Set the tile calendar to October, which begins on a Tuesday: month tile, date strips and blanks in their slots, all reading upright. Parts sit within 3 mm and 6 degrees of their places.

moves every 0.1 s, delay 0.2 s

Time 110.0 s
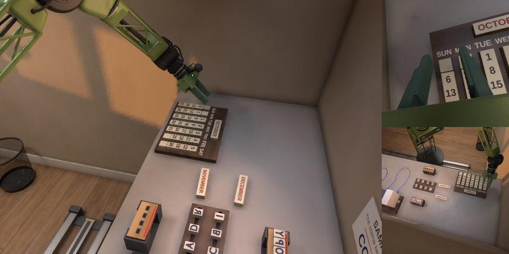C540 R515654481569570482475500403049e414535429

R477462479500500500534
R475465478
R479474483
R487484489
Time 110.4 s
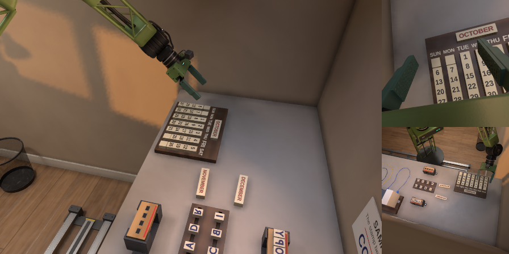C540 R506637473569570483476500403104e405518421

R495494495
R498498497
hold
R500500500
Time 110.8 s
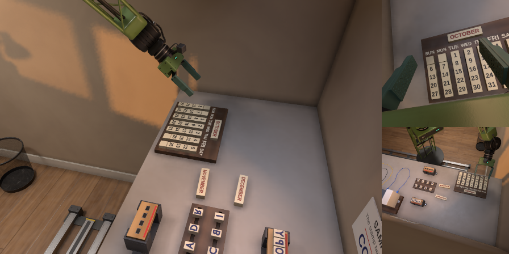C540 R501631469569570483476500403104e400510416

hold
hold
hold
hold
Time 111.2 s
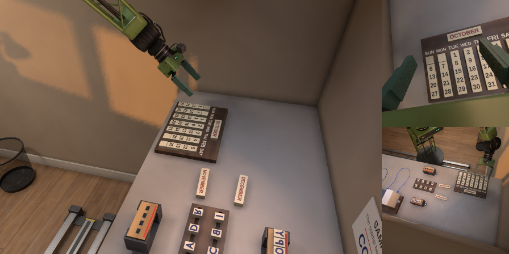C540 R500631469569570483475500403104e400510416

hold
hold
hold
hold
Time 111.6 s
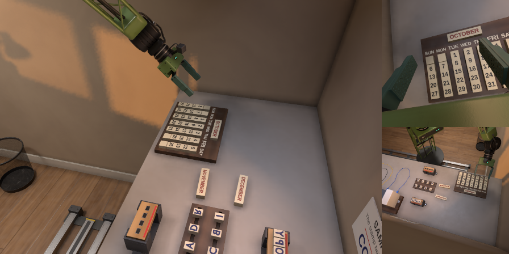C540 R500631469569570483475500403104e400510416

done
